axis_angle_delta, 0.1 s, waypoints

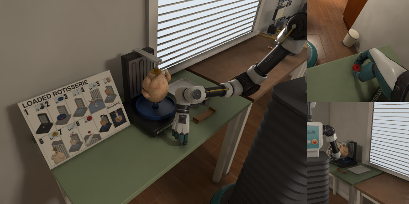R 433 -268 837, 0 0 -100, 54 84 0, 20, tips 14 29 124, 24 63 126, 6 64 125, -10 40 60, -21 40 54. Base. Camera 872 342 1609, -34 -73 -60, -91 41 1

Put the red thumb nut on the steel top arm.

position: 0.3 -0.1 3.4; rotation: 0.25 -0.27 -0.93 0.7; gripper: 0.5; thumb: 0.2 1.8 -0.5; index: -0.2 -1.0 -0.3; middle: 0.0 -0.8 -0.3; ring: 0.0 0.1 -0.2; little: 0.0 0.1 -0.2
base: 0.0 0.0 0.0
